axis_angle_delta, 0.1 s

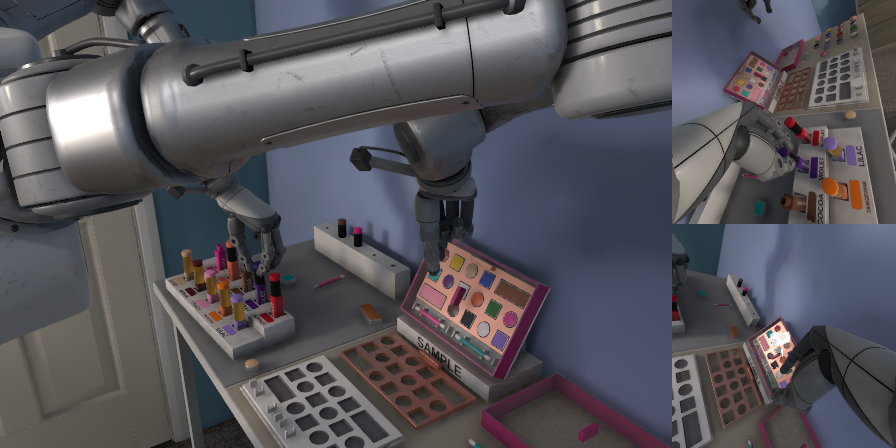R 524 -258 251, 0 0 -100, 92 39 -1, 14, tips 15 30 134, 16 72 136, 7 47 80, -11 43 71. L 502 124 115, 1 1 -100, -41 91 0, 10, tips 17 -39 134, 26 -63 135, 6 -65 135, -11 -46 60. Camera -79 -683 614, 64 66 -39, 71 -71 -3

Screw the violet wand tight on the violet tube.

right position: 0.0 -0.2 -0.1; rotation: 0.98 -0.01 0.21 0.1; gripper: 1.3; thumb: 0.0 0.0 0.0; index: 0.0 -0.1 0.0; middle: 0.0 0.0 0.0; ring: 0.0 0.0 0.0
left position: 0.3 -0.1 0.1; rotation: -0.02 0.01 -1.00 25.5; gripper: 0.0; thumb: 0.0 -1.6 -0.6; index: -0.1 0.7 -0.2; middle: 0.0 1.0 -0.4; ring: 0.0 0.0 0.0
